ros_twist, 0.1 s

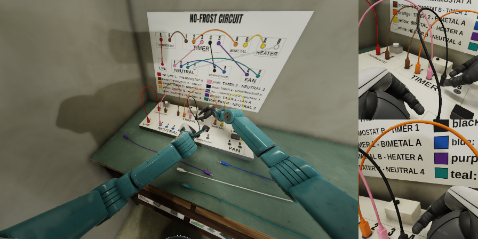R 706 -63 62, 15 70 -69, 98 -18 3, 13, tips 15 27 124, 16 67 125, 6 43 74. L 565 -35 70, 45 -56 -69, -77 -64 1, 14, tips 15 -26 125, 15 -67 126, 7 -43 74. Base. Camera 147 8 524, 74 7 -66, 10 -100 0

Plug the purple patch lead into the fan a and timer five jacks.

right_twist: {linear: {x: -0.105, y: -0.021, z: 0.071}, angular: {x: -0.06, y: 0.11, z: -0.01}}
right_gripper: {position: 0.014}
right_thumb: {thumb_x: 0.000, thumb_y: 0.000, thumb_z: 0.000}
right_index: {index_x: 0.000, index_y: 0.000, index_z: 0.000}
right_middle: {middle_x: 0.000, middle_y: 0.000, middle_z: 0.000}
left_twist: {linear: {x: -0.072, y: 0.103, z: 0.077}, angular: {x: 0.06, y: 0.01, z: -0.04}}
left_gripper: {position: 0.014}
left_thumb: {thumb_x: 0.000, thumb_y: 0.000, thumb_z: 0.000}
left_index: {index_x: 0.000, index_y: 0.000, index_z: 0.000}
left_middle: {middle_x: 0.000, middle_y: 0.000, middle_z: 0.000}
cmd_vel: {linear: {x: 0.000, y: 0.000}, angular: {z: 0.00}}
